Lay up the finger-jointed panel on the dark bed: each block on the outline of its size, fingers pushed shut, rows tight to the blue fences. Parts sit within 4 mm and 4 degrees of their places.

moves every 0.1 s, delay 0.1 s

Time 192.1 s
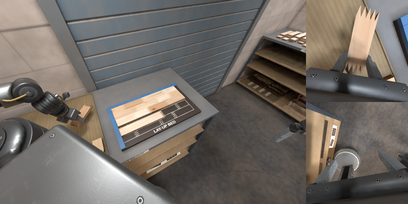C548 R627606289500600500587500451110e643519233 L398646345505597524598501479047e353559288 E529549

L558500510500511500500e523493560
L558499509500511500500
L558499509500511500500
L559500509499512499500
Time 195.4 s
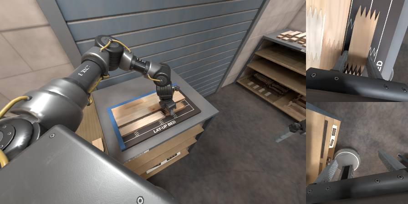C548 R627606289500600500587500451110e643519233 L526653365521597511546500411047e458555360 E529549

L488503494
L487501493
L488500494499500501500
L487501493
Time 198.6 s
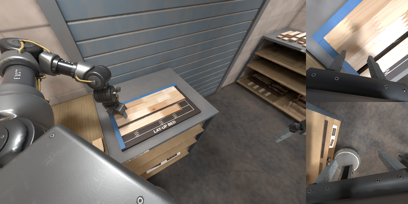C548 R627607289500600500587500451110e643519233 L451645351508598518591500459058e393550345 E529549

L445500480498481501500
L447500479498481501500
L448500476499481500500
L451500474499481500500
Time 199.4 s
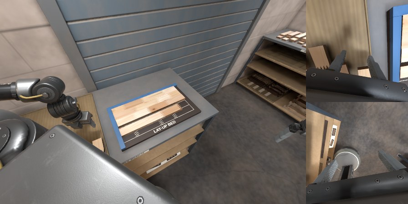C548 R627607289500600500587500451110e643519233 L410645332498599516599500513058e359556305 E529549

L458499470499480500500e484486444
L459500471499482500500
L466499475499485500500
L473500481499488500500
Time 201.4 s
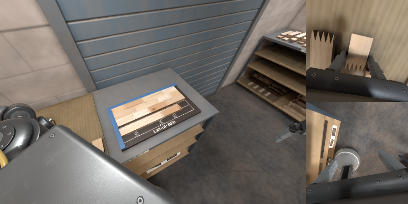C548 R627607289500600500587500451110e643518233 L387659316493599512588500548058e351557274 E529549

hold
hold
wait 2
L501498500
L500490500
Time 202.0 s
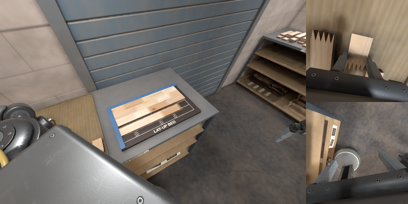C548 R627606289500600500587500451110e643518233 L387659316493599512588500548047e351556274 E529549

L500479500
L500471499
L501469499e499487493
L500480499e499492495
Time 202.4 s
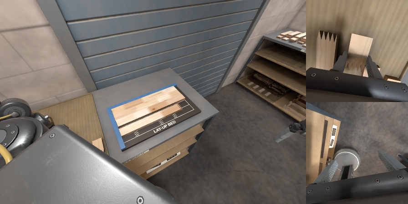C548 R627606289500600500587500451110e643518233 L387651316493599512588500548047e351552272 E529549

L499492500e500498497
hold
L500500501
hold
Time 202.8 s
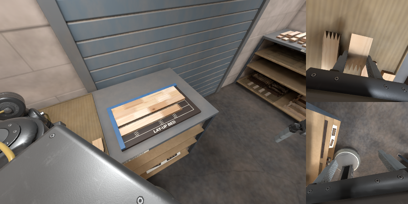C548 R627607289500600500587500451110e643518233 L386646316493599512588500548047e351551270 E529549

hold
hold
L506500507500502500500
L513500516500505500500
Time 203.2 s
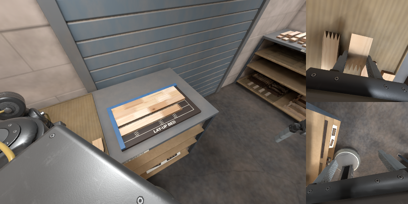C548 R627607289500600500587500451110e643518233 L387646316493599512588500548047e351551271 E529549

L522500526500510500500
L529500533500513500500
L534500539500514500500e513508557
L537500542500515500500
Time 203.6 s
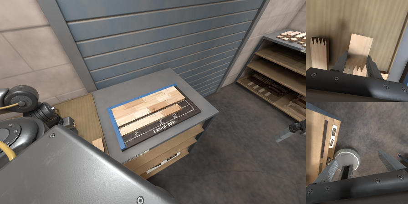C548 R627606289500600500587500451110e643518233 L395646325495599513593500537047e353551286 E529549

L537500543500516500500
L538500543500517500500
L538499543500517500500
L540499542500516500500
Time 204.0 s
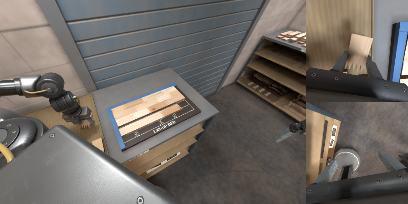C548 R627606289500600500587500451110e643518233 L410646342498599513599500516047e361554309 E529549

L542500539501516500500
L544500536501516499500
L547499533501516499500e537500541
L549499530500515500500
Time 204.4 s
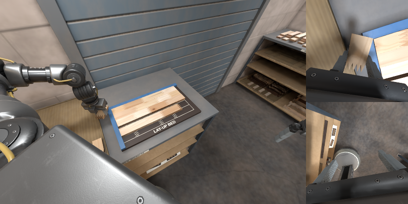C548 R627606289500600500587500451110e643518233 L424646356500599514600500495047e374555328 E529549

L551499526500515500500
L552500522500515500500
L553500520501514500500
L555499518501514500500
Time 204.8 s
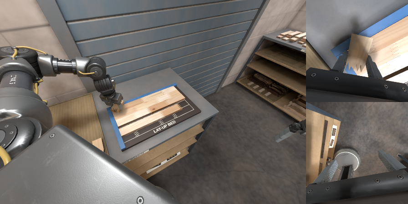C548 R627606289500600500587500451110e642518233 L447646369504599513596500472047e391555344 E529549

L555499515500513500500
L555499512500513500500e548499522
L556500510500513499500e549499519
L558499508501513499500e552497517
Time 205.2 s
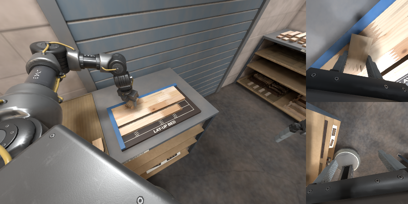C548 R627607289500600500587500451110e643518233 L469646375506599512589500454047e411556354 E529549

L557499506500512500500e553500514
L557499505500511500500e551502510
L557500504500511500500e553503507
L556500503501511499500e551499504
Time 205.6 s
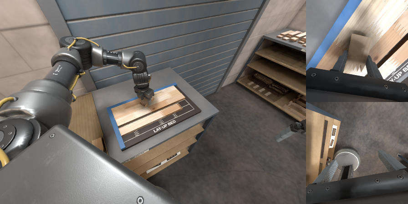C548 R627605289500600500587500451110e642518233 L493645378508599510579500439047e432555360 E529549

L557500502501512499500e552499501
L557499503500511500500
L557499503500511500500
L557499503500511500500
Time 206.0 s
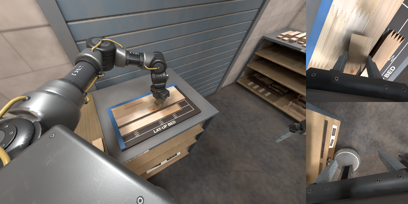C548 R627607289500600500587500451110e643518233 L516646379510599509569500427047e454556361 E529549

L557500502501511500500
L556500502501511500500
L552500502501511499500
L546499503500509499500
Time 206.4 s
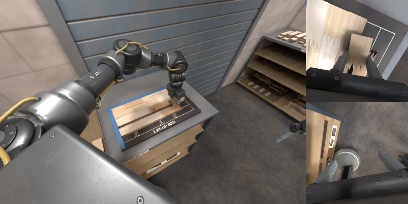C548 R627607289500600500587500451110e642518233 L539646380511599507556500417047e478557355 E529549

L535499502500507500500
L524499502501505500500
L513500501
hold
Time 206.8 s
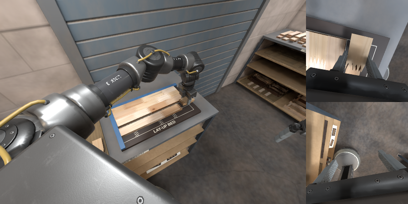C548 R627607289500600500587500451110e642518233 L555646381512599506547500412047e497558346 E529549

hold
hold
hold
L499506500
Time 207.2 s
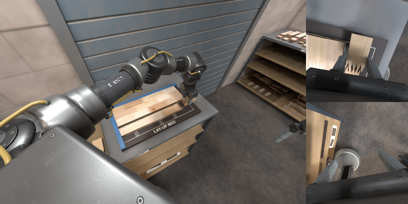C548 R627606289500600500587500451110e643518233 L556646381512599506546500411047e498559345 E529549

L497512499
L496518498
L495518498
L493515496
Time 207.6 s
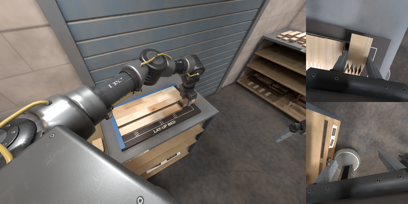C548 R627607289500600500587500451110e642518233 L555651381512599507546500411047e498561345 E529549

L490509495
L488504494
L487501494499500500500
L488501494499500501500
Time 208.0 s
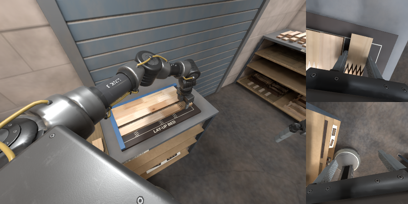C548 R627607289500600500587500451110e642518233 L552655379512599507546500411047e493563348 E529549

L489500494
L490501494499500502500
hold
hold
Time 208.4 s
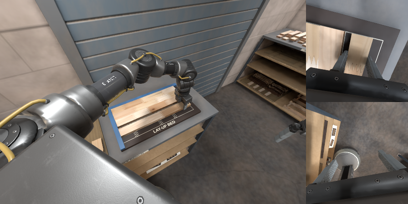C548 R627607289500600500587500451110e642518233 L548655377512599506546500411047e487562350 E529549

L493500497
R498499500
hold
R498498499 L495501498
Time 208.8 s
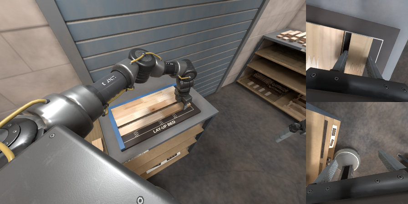C548 R627607289500600500587500451110e642518233 L548655377512599507546500411047e487562350 E529549

L498501499499500500500
L499501499500500500510
L499501499500500500507
hold
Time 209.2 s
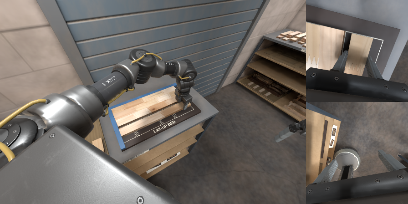C548 R627606289500600500587500451110e642518233 L549655378513599507546500411048e489563350 E529549

hold
L500494500
R500500499 L501485500
L496477494
